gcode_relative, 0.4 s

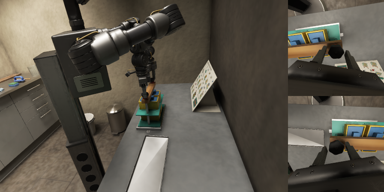R 323 -21 1056, 0 0 -100, 24 97 0, 58. L 440 194 1056, 0 0 -100, 76 65 0, 58. Base. Camera 113 -900 1486, 20 87 -44, 95 -28 -13

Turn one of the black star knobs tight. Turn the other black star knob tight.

T1 G91 G1 X0.4 Y0.2 Z-0.1 A0.0 B0.0 C-33.1 S31.6
T2 G91 G1 X-0.1 Y0.3 Z-0.1 A0.0 B0.0 C-33.8 S34.4
